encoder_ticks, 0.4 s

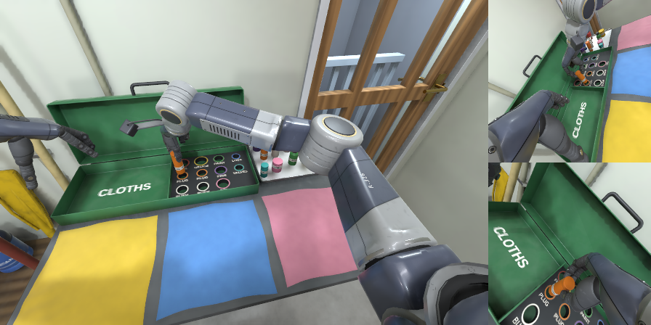R joints 1 94 -81 63 64 -72 43, 609 86 111, 0 0 -100, 94 34 0, 19, tips 15 30 124, 24 66 125, 6 62 125, -10 43 56, -22 41 51. L joints 55 81 -42 83 88 -102 -21, 502 297 202, -1 0 -100, -71 71 0, 96, tips 15 12 123, 21 -106 124, 4 -106 125, -13 -107 122, -28 -104 102. Torso joints 512. Base. Head -12 42. Camera 116 -15 500, 72 -15 -67, -21 -98 0
2063,3114,1129,2759,2776,1229,2541,19,15,30,124,24,66,125,6,62,125,-10,43,56,-22,41,51,2675,2973,1575,2992,3046,888,1813,96,15,12,123,21,-106,124,4,-106,125,-13,-107,122,-28,-104,102,512,0,0,2048,1912,2527

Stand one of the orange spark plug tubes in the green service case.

2070,3107,1109,2769,2775,1249,2553,4,16,46,120,22,56,122,5,56,122,-11,43,56,-21,41,51,2676,2973,1575,2992,3047,888,1813,96,15,12,123,21,-106,124,4,-106,125,-13,-107,122,-28,-104,102,512,0,0,2048,1912,2528
